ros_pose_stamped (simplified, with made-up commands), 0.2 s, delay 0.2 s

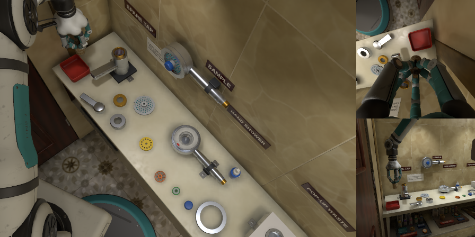R 626 307 190, 0 -1 -100, 100 -5 0, 18, tips 0 -16 146, 16 -5 147, 10 14 146, -10 14 146, -16 -5 146. Camera 140 -204 1073, 39 8 -92, 41 -91 10
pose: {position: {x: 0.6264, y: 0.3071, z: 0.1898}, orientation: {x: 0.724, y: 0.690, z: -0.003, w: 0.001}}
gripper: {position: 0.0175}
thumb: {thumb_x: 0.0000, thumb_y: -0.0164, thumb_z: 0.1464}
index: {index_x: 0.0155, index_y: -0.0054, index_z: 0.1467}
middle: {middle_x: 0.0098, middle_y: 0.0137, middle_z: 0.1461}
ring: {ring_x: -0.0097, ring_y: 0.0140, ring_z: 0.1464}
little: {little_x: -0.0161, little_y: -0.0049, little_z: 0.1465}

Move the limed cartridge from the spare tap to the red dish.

pose: {position: {x: 0.6089, y: 0.3396, z: 0.1150}, orientation: {x: 0.747, y: 0.664, z: -0.001, w: 0.001}}
gripper: {position: 0.0026}
thumb: {thumb_x: 0.0000, thumb_y: 0.0034, thumb_z: 0.1342}
index: {index_x: -0.0105, index_y: 0.0036, index_z: 0.1287}
middle: {middle_x: -0.0049, middle_y: -0.0070, middle_z: 0.1290}
ring: {ring_x: 0.0053, ring_y: -0.0080, ring_z: 0.1284}
little: {little_x: 0.0099, little_y: 0.0021, little_z: 0.1285}
